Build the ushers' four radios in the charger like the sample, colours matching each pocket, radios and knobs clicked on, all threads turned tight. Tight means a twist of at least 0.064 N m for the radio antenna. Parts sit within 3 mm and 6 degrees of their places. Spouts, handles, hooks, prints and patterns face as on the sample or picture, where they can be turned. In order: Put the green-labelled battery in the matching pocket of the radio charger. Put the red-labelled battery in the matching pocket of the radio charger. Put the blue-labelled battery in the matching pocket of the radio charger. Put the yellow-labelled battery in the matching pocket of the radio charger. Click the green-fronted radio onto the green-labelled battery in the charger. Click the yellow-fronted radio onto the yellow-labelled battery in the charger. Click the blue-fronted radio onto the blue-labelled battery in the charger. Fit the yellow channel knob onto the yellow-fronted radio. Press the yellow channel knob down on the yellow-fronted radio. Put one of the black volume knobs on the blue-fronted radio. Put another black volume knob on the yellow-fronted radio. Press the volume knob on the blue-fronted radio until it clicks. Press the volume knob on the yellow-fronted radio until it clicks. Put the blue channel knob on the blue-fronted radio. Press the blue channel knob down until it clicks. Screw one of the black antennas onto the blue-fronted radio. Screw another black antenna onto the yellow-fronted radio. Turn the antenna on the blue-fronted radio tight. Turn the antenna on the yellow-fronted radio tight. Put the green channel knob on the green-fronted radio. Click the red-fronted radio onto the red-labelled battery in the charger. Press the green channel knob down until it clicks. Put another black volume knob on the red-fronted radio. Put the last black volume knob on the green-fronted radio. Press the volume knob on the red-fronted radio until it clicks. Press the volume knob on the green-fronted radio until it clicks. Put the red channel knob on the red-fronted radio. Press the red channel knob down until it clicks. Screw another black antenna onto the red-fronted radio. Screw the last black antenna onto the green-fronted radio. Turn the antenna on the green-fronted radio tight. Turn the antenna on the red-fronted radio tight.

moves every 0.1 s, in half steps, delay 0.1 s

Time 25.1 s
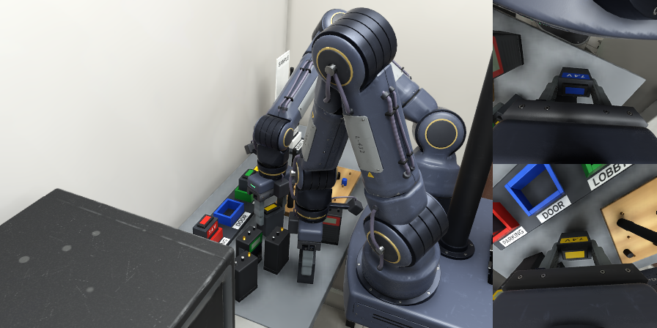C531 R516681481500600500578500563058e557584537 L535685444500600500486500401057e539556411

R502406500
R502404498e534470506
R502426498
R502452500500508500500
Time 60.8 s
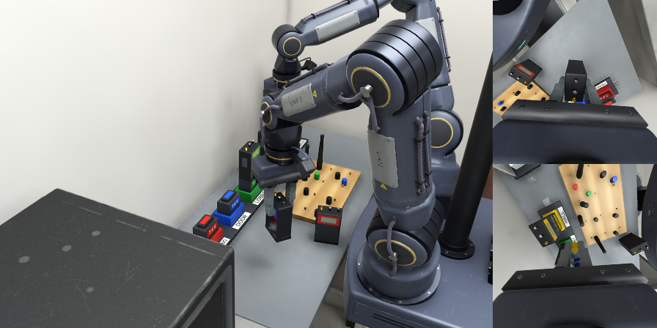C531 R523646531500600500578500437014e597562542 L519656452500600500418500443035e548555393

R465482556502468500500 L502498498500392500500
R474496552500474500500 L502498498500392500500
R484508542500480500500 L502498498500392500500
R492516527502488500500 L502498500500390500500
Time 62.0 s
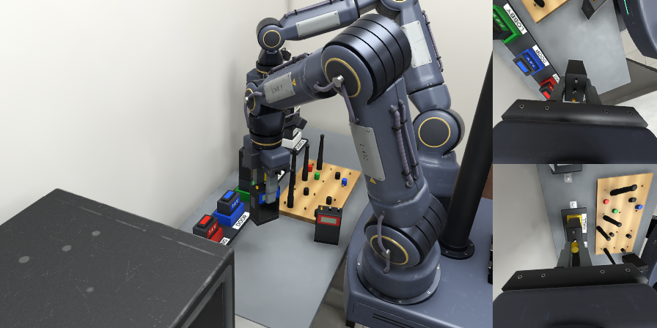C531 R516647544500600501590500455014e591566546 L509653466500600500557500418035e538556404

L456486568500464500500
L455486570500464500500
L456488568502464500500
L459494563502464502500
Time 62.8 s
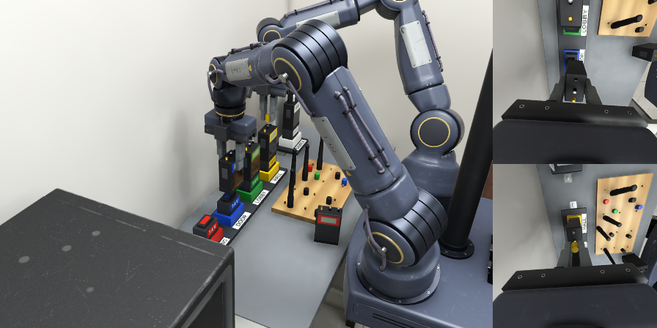C531 R516647544500600501590500455014e591566546 L491653492500600500589500454035e525565427

L497516505
L500510500500498500500
L502504498
hold
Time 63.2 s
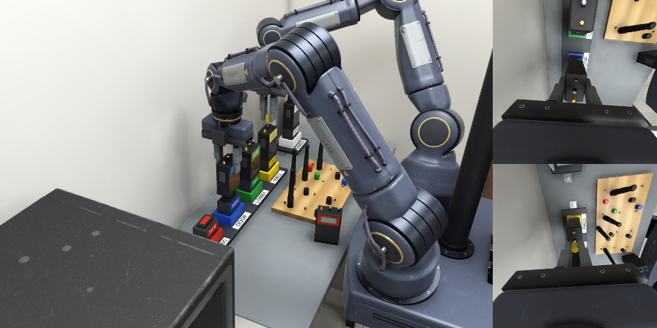C531 R516647544500600500590500455014e591566546 L491656493500600500590500456035e524566429

hold
hold
R502508500 L500506498
R502518500 L500514498
R502518500 L500516498500498500500
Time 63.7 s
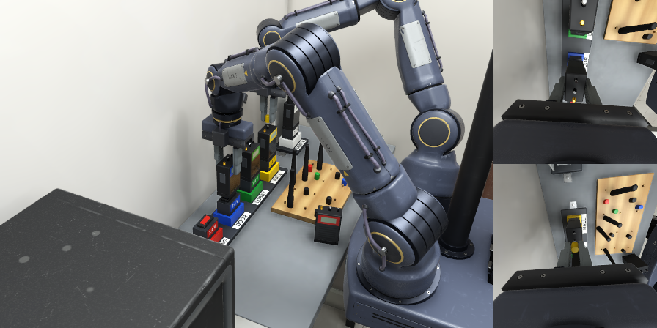C531 R516649544500600500590500456014e591566547 L491658493500600500590500456035e523566429

R502512500500500502500 L502510498
R502508498 L503508497
R502508498 L502506498
R502512498 L500506498
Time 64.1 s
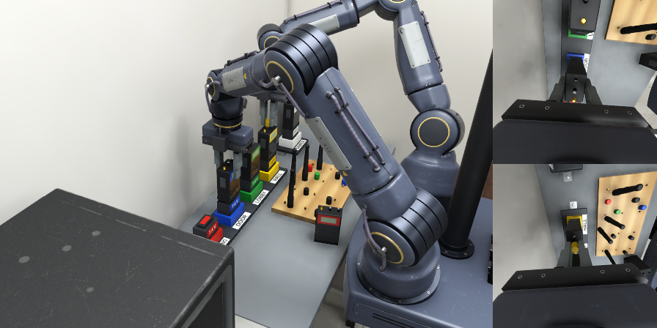C531 R516652544499600500590500456014e591567547 L491660493500600500590500456035e523567430

R502512498 L500506498
L500504498
R502502500
hold
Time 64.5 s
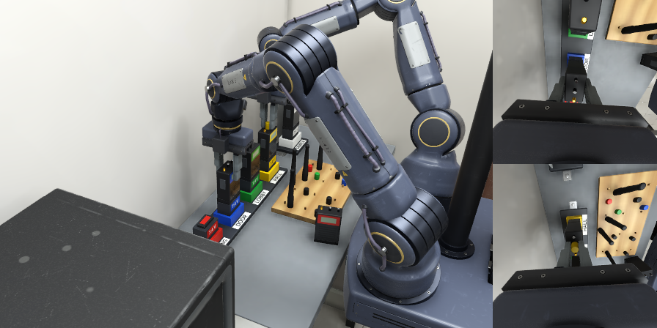C531 R516653544499600500590501456014e590567548 L491661493500600500590500456035e522567430

hold
R502516500 L502516498
R502528500 L502528498
R502536500 L500534498500500500500
R502542500 L500538498
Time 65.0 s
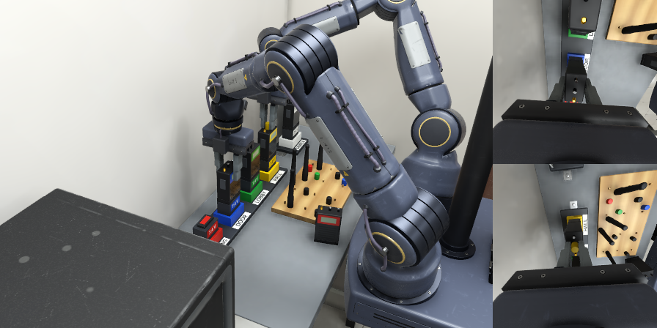C531 R516653544498600501590502456014e590567548 L491661493499600500590501456035e522567431

R502544500
L500538498
hold
hold
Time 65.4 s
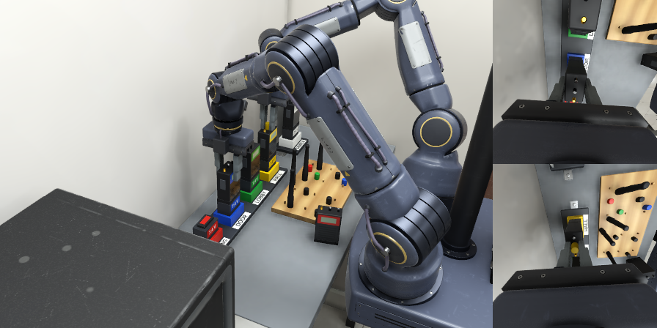C531 R516654544498600501590502455014e589568548 L491661493500600500590500456035e522567431

R502520500
R502502500499500496510
R502498500499500496509
hold
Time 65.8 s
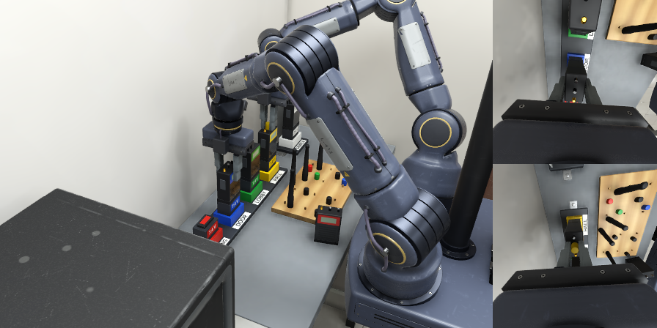C531 R516654544500600500590500455014e589568548 L491661493500600500590500456035e522567431

hold
R498496500 L500534498
R498482500 L500518498
R498470500 L500502498
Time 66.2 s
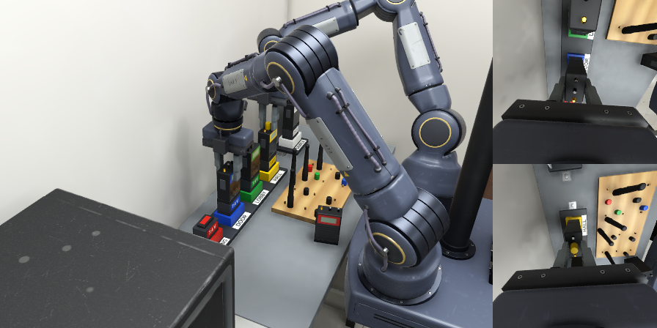C531 R517653544500600500590500455023e590567547 L491661493500600500590500456035e523567431

R500470500 L502498498
R502478498 L502498498
hold
hold
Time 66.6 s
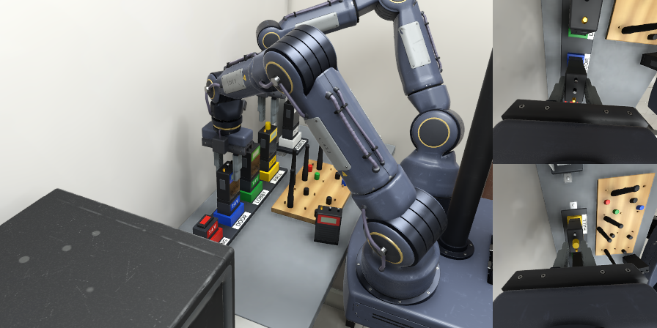C531 R516648544500600500590500455023e591566547 L491661493500600500590500456035e523567430

hold
R502500498500500500477
hold
hold
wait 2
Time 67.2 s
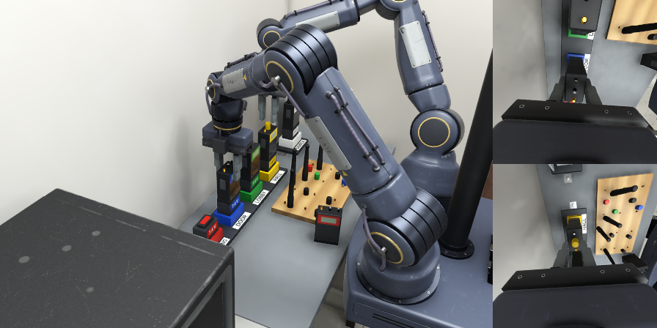C531 R516648544500600500590500456014e591566546 L491661493500600500590500456035e523567430

hold
R502502498
R502506498
R502512498
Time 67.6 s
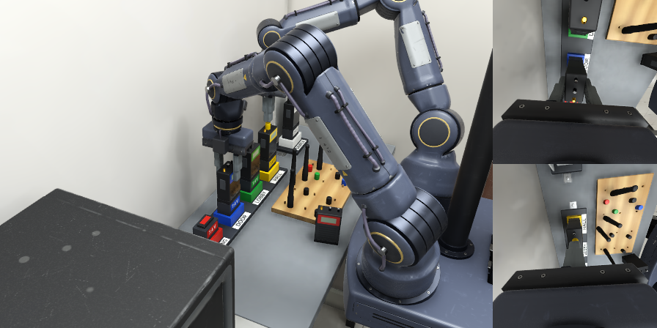C531 R516648544500600500590500456000e591566547 L491661493500600500590500456035e523567430

hold
hold
R500516498
R500530498
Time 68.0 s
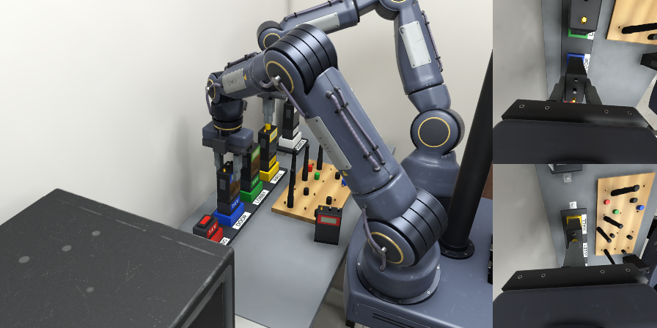C531 R516649544500600500590500455000e591566547 L491661493500600500590500456035e523567430

R502538498
R502546498
hold
hold
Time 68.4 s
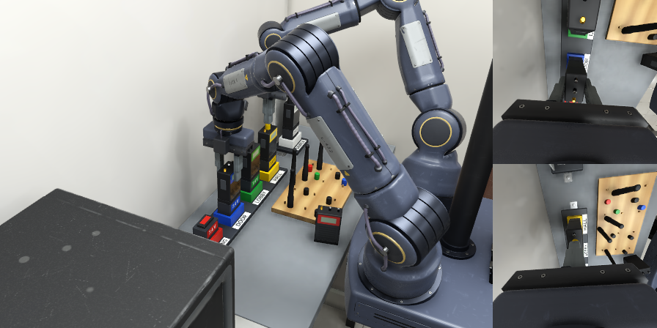C531 R516650544499600501590501455000e591566547 L491661493500600500590501456035e523567431

R502528498
R502512498
R502502498
R500498498
R500512498
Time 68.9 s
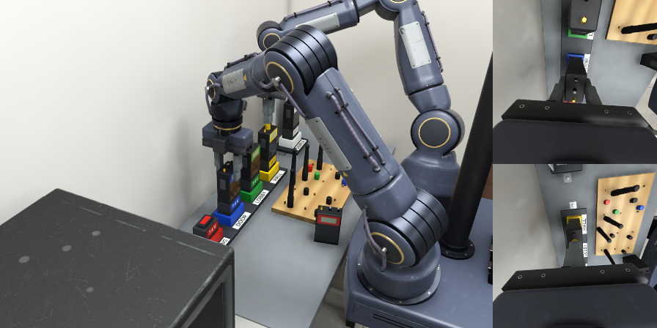C531 R516649544501600500590499456000e591567547 L491661493501600500590499456035e523567431

R503528497e493510513
R503542497
R502552498
R502554498
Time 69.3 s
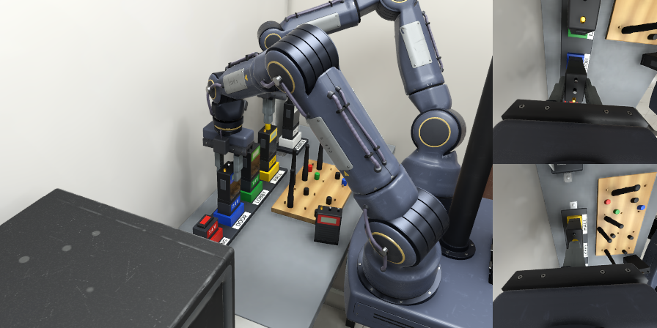C531 R516649544499600501590501456000e591567548 L491661493499600500590501456035e523567431

R498500502500500500510 L498500502500500500500
R498502502500500500505
hold
hold
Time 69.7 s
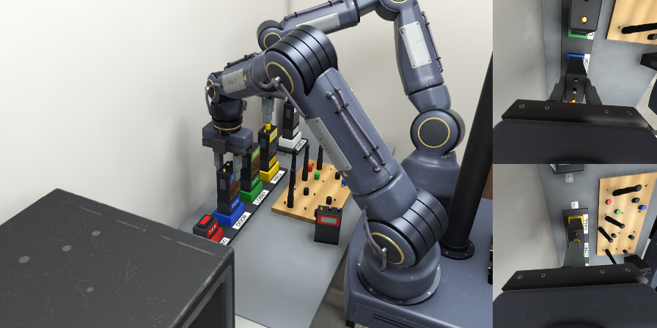C531 R515649544499600501590501456000e591567547 L490661493500600500590500456035e523567430

hold
L500500498500500500511
R505502497498500498500
hold
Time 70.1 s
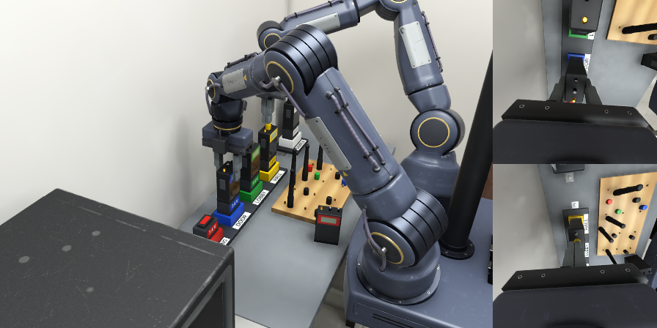C531 R516649544499600501590502456000e591567547 L490661493500600500590500456036e523567431

R502500498498500498500 L502488498
R502496498 L502470498
R505486497 L504448499
R511474496500500500530 L513434497500504500484
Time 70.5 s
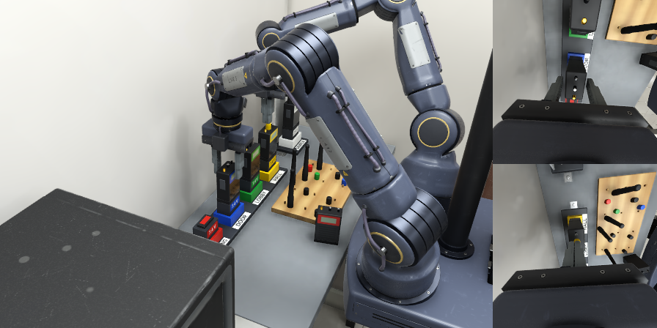C531 R516649544500600500590499455000e591567547 L490657493500600500590500457046e525565429

R532474493500496500500 L548448497500518500500
R558486489500494500500 L585474497500530500500
R581504488500492500500 L603496499500536500500
R594522484500492500500 L605506497500538500500
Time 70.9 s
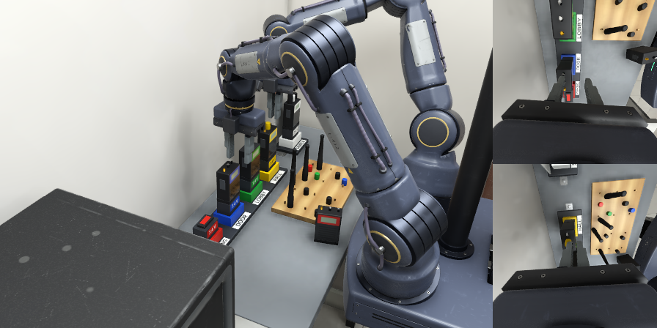C531 R525645543500600500591500458021e602562545 L503648493499600500582501443030e532560424

R594534484500492500500 L603512497500536500500
R592540484500490500500 L601518496500536500500
R590546483500490500500 L599530498500536500500
R587550485500492500500 L597540497500534500500e504498517
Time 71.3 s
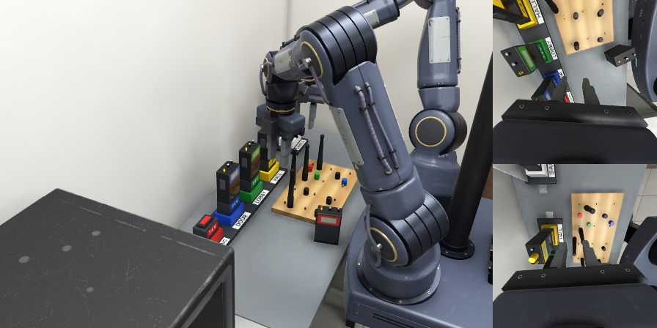C531 R545653540500600500594500465030e616558539 L525651493499600500563501422030e537558423

R583560486500492498500 L589558498500532498500
R575566486500492498500 L572574498500526498500
R560570489 L554584498500520500500
R545568492500496500500 L537582498500512500500
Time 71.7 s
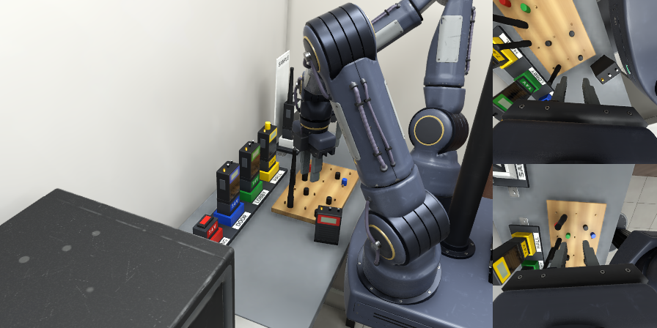C531 R562667537501600500595500470030e620557537 L543665493499600500544501410030e536559433

R526560494 L519570498500506498500
R515552495 L509558498
R507536497 L503540497
R503522497 L503526497
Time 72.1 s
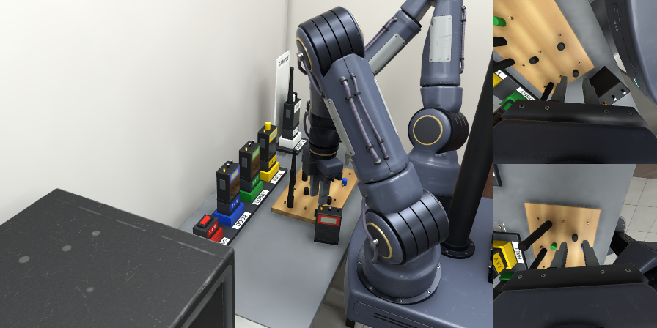C531 R567680537501600500596499472030e614559543 L546680493500600500540500408030e535563442

R500510498 L500512498
R500504498 L500504498
hold
L500500498
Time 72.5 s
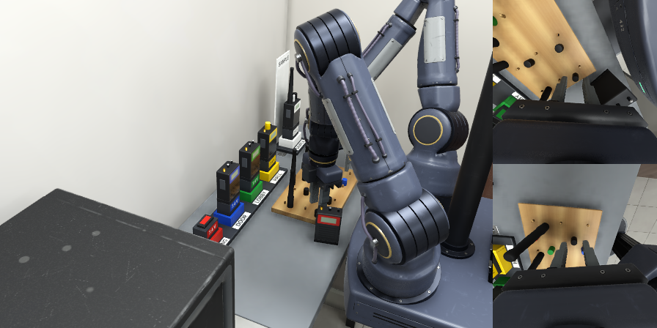C531 R567682537501600500596499471030e612560544 L547683493500600500540500409030e535564444

hold
hold
R500506500 L500506498
R498514500500500502500 L501514496
R498522498 L501522496
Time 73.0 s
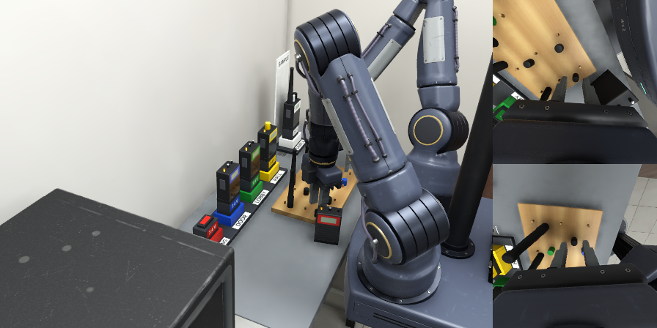C531 R567684537500600500596500471030e611561545 L546684493500600500540500409030e535565445

R500528498 L502526498
R500524498 L502524498e496514520
R500516498 L500516498e495512513
R501508496 L500508498e497506505
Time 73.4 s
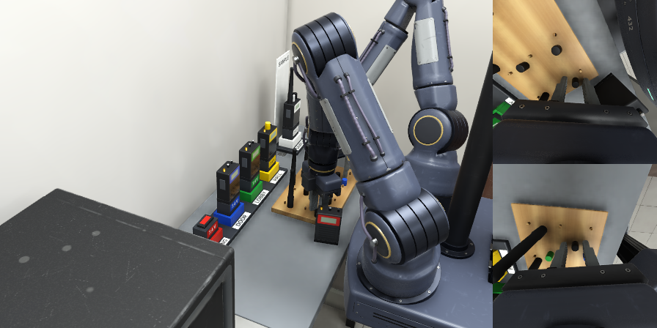C531 R567689537500600500596500471030e606563548 L547689493500600500540500409030e534567449

L500502498e500502502
Le500500502
R502498498500500500470 L500498498500500502470
hold
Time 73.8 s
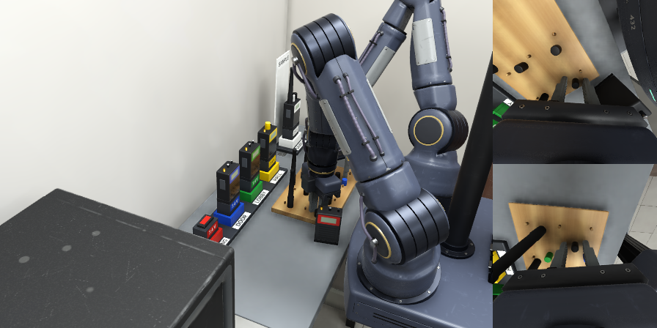C531 R567689537500600500596500471030e605563548 L547690493499600500540500409030e534567449

hold
hold
hold
hold
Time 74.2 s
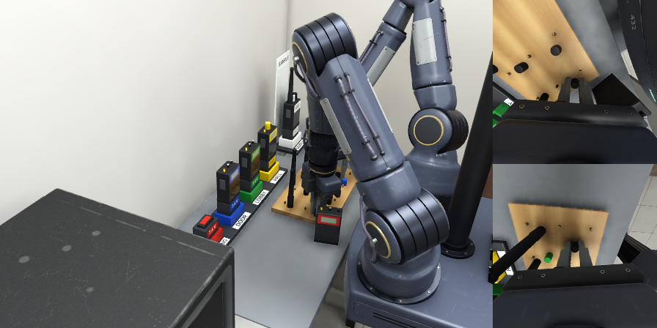C531 R567689537500600499596500471013e605563548 L547690493499600500540500409014e534567450

R500496498 L500498498
R500486498 L500486498
R498472500 L499470496
R492452500 L489448487500496500500
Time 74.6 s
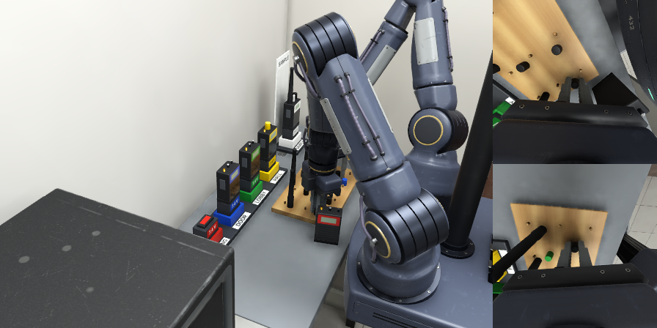C531 R567686537500600500596500472013e608562547 L546687493499600500541500409013e535566447

R481434504500502500500 L474430480500490498500
R462422506500504500500 L453422471500484498500
R444416510500506500500 L434420467500478500500
R435422514500506500500 L425428469500472500500
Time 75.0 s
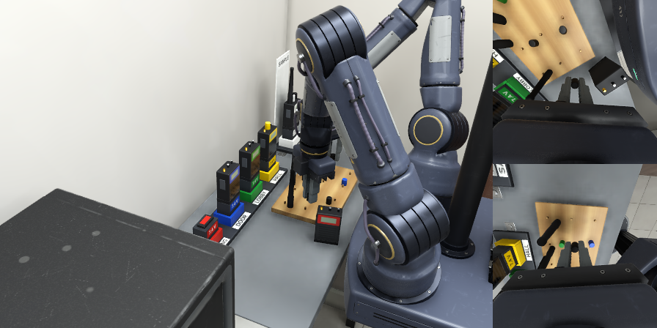C531 R559670539500600500595500469013e616558540 L536670487500600501551501414013e534559429

R431428517500506500500 L419432476500470500500e499490434
R422430517500508500500 L413432486500468500500e497496452
R420434517500508500500 L412436499500466502500e496500474
R420438519500508500500 L413440513500466502500
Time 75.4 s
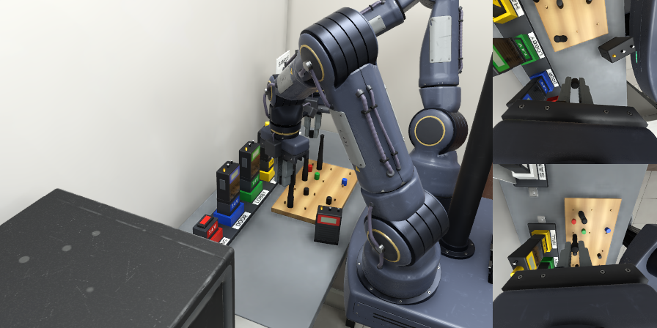C531 R542655542500600499593500464013e611559542 L518656484500600501570501428013e534558418

R417440520502508500500 L410442525500466500500
R422450519502508500500 L418452537500468500500
R427462516500508500500 L426462545500470502500
R442484513500508500500 L441480544500476502500
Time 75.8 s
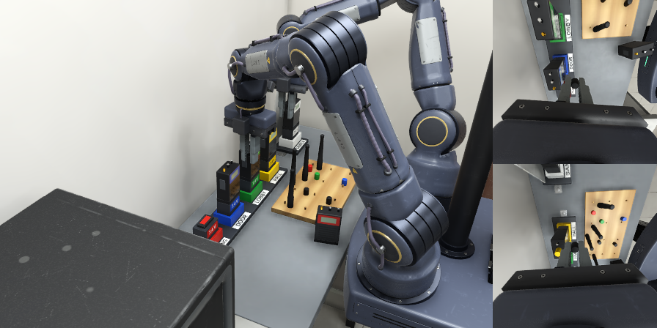C531 R525644546500600499591499458013e600563546 L499645492500600500585500448013e530561424

R457504511 L457496537500482500500
R476514505502502502500 L477510521500490500500
R492516500 L492516508502496502500
R500512498 L500512500
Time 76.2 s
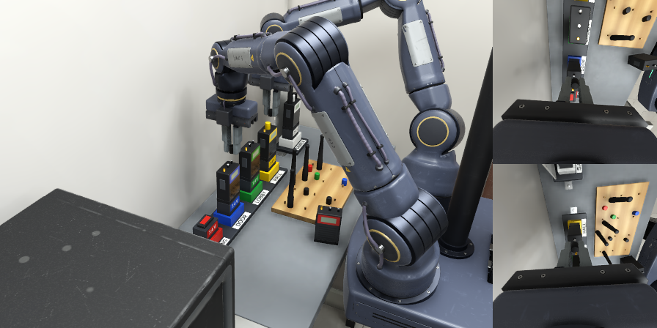C531 R518646548500600500590500456013e594565547 L493647497500600500590500456013e527564430

hold
L500502498
hold
hold
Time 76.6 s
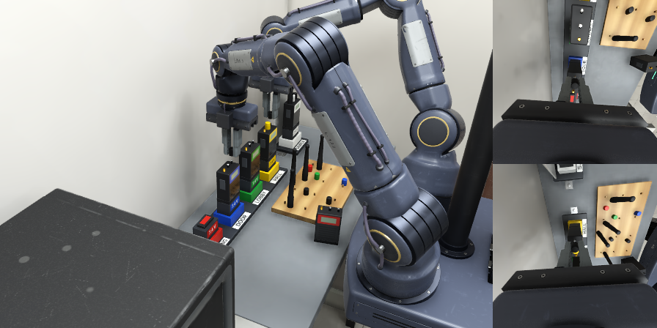C531 R518647548500600500590500456013e594566547 L493648497499600500590501456013e527564430

hold
R502510498 L502506500
R502518498e493510511 L500516500
R502516498 L500516500
R502510498 L500512498
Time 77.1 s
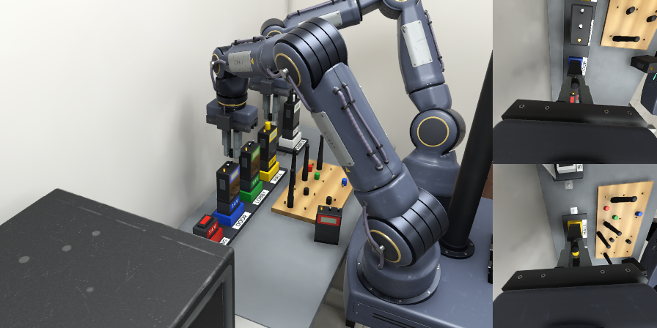C531 R518650548500600500590500456013e593567549 L493650497499600500590501456013e526565431

R502510498 L503510497
R502512498 L502510498
R502512498 L502512498
R500510498 L502512498
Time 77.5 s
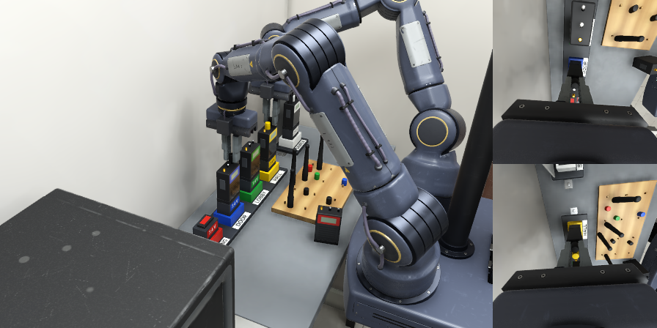C531 R518653548500600500590500456013e592567549 L493652497499600500590501456013e526565432

hold
hold
R500504498500500500510 L500502498500500498510
L500502498500500498509
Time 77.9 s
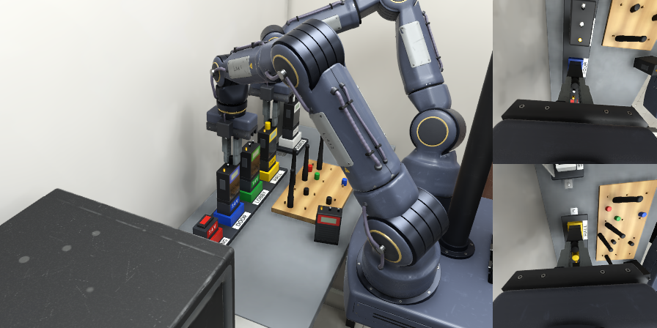C531 R518653548499600500590501456013e592567549 L493653497499600500590501456013e525565432

L500502498500500500500
hold
hold
R502496498
